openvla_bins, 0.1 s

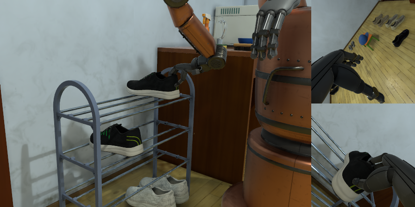R 78 -86 1189, -38 79 49, -69 -59 42, 12, tips 13 28 104, 17 62 105, 3 43 104, -10 52 101. L 205 -95 527, -2 97 23, 61 -17 77, 81, tips 13 10 103, 18 -89 104, 3 -89 105, -11 -90 102. Camera 832, 2 -97 -23

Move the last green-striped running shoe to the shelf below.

128 128 128 128 128 128 0 128 128 128 128 128 128 128 128 128 128 128 128 128 128 128 128 128 128 255 128 128 128 128 128 128 128 128 128 128 128 128
